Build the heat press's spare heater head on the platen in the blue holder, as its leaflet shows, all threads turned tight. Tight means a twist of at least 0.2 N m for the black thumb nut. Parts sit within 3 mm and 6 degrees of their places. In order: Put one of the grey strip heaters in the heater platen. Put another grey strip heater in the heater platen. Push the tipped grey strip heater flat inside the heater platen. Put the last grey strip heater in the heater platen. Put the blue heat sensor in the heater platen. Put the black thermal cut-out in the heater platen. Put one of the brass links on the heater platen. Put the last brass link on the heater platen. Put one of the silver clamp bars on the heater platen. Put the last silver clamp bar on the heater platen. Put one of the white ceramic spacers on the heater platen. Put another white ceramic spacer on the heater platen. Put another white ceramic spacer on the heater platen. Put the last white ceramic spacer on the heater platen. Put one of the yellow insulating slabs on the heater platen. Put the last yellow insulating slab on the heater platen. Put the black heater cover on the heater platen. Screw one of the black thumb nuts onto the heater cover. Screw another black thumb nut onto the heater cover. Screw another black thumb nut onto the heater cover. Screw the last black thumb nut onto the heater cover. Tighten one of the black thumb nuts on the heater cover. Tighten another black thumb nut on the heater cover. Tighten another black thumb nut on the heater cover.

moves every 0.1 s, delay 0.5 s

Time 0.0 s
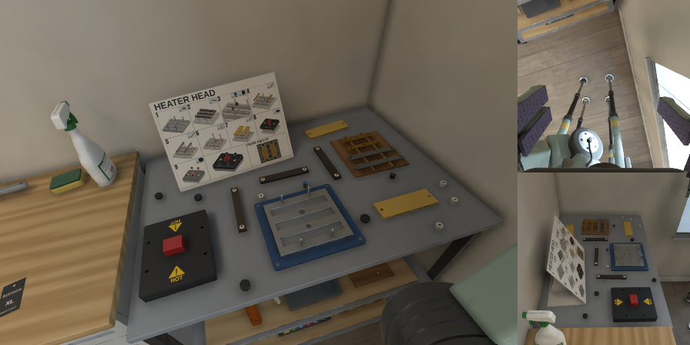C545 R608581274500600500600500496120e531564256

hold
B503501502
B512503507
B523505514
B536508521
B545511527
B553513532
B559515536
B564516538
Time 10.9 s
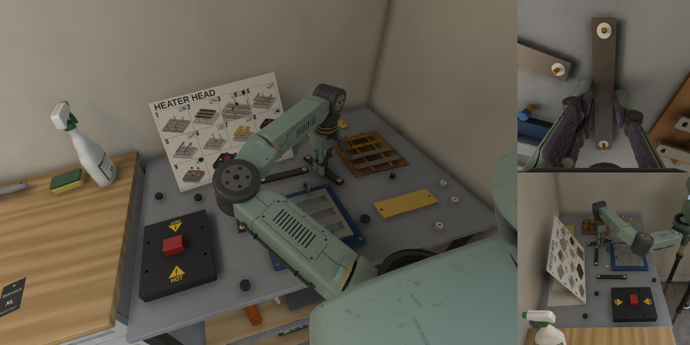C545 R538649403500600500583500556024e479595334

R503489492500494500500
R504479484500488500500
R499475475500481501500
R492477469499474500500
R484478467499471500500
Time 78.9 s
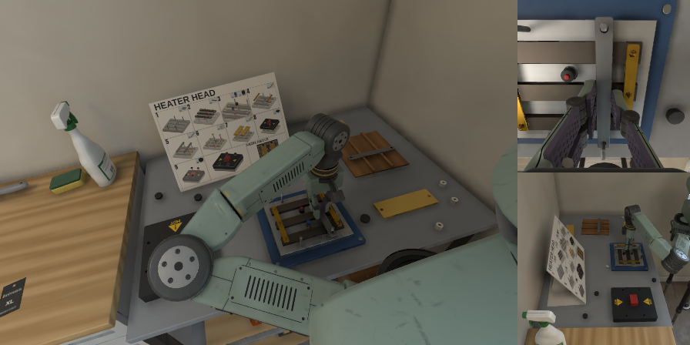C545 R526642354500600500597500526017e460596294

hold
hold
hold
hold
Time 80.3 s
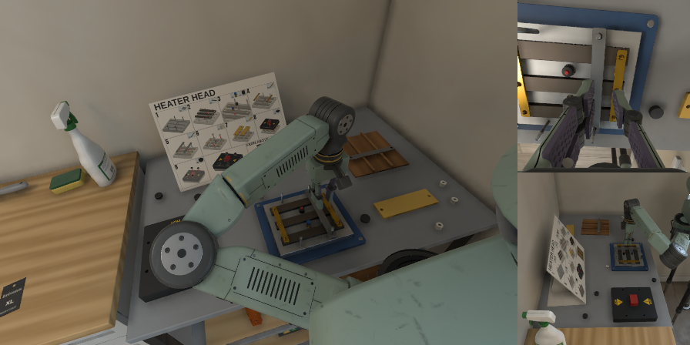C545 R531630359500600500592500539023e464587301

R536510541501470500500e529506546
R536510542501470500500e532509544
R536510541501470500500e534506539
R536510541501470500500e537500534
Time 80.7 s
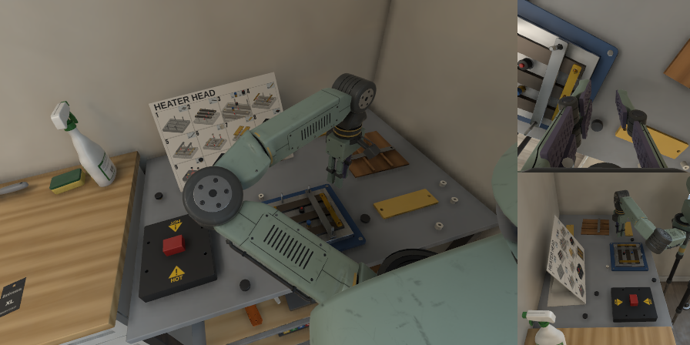C545 R547631376500600499568501573030e476582322

R535509542501471500500
R533511540501472500500
R531512536502475500500
R523512526502481500500
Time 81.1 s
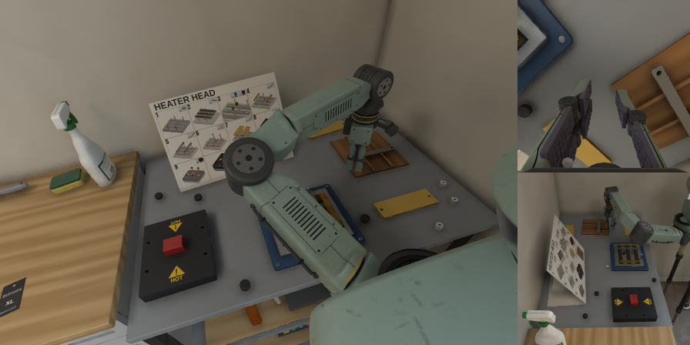C545 R562635394500600499530501595030e490584341

R515512518501487500500
R506508509501494499500
R502504503
R500501500501500500500
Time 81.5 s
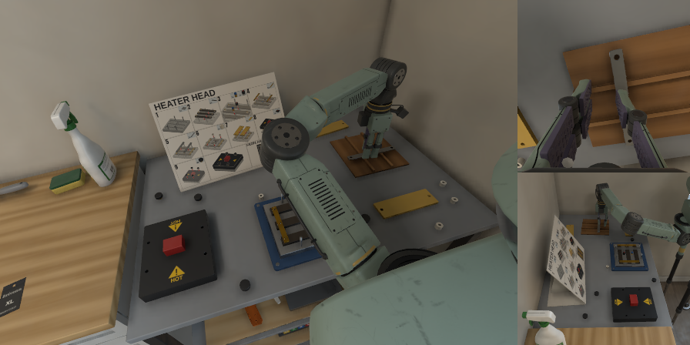C545 R577639410500600499490501600030e507584353

R500500500
R500501500
R500504500
R500507500
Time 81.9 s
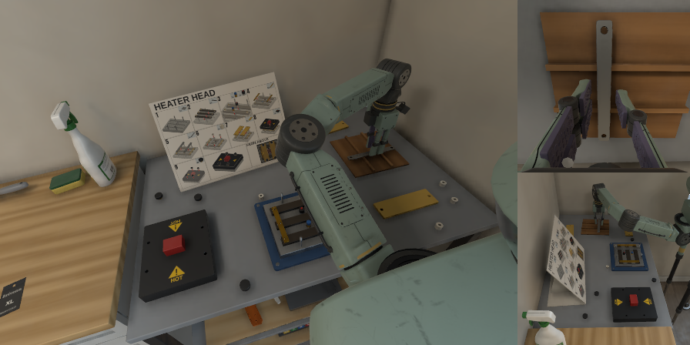C545 R581642414500600500478500598030e512586356

R500508500
R500507500
R500505500
hold
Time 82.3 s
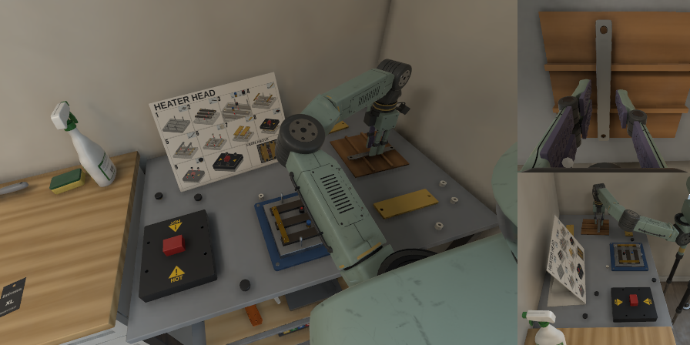C545 R581643414500600500478500598030e512586356

R500501500
R500500500500500500480
hold
R500500500
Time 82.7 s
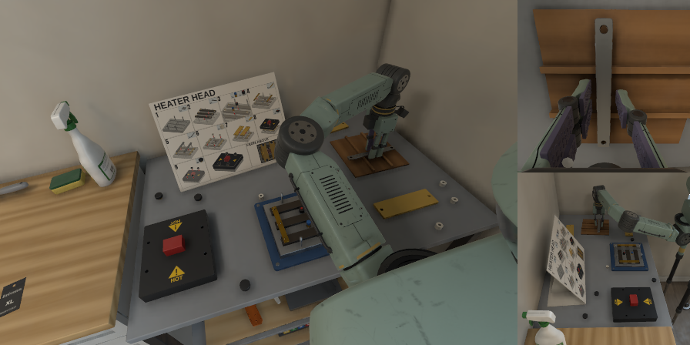C545 R581646414500600500478500598030e512587356

hold
hold
hold
hold
hold
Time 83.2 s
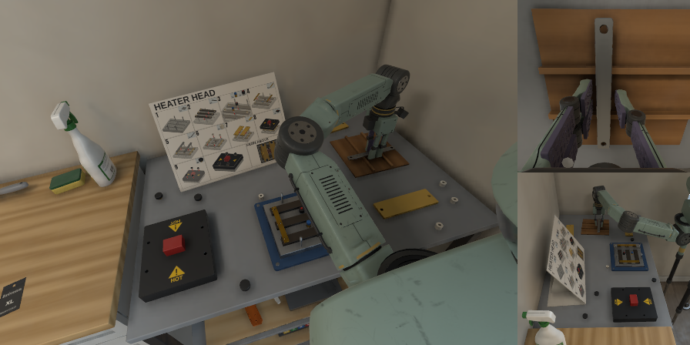C545 R581646414500600500478500598024e512587356

hold
hold
R492493492500505500500
R482485484500510500500
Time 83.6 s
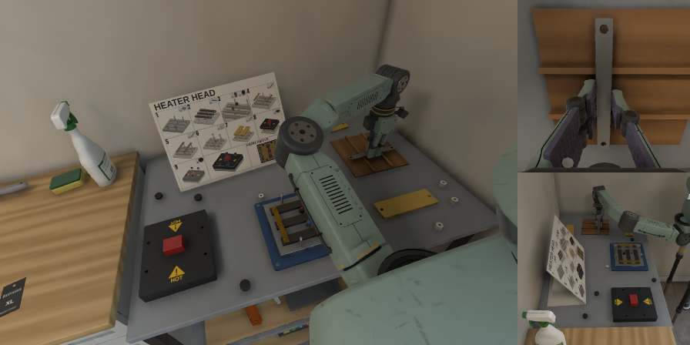C545 R581646414500600500478500598018e512587356

R471483474500517500500
R463486466499522500500
R460489463499524500500
R459490463499524500500
R458490462499524500500
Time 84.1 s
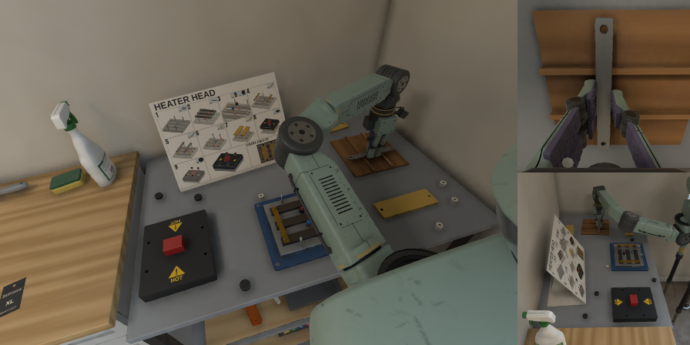C545 R579644412500600500483500599017e508586354

R459491463499524500500
R458491462499525501500
R460491463499525501500
R459490462499525501500
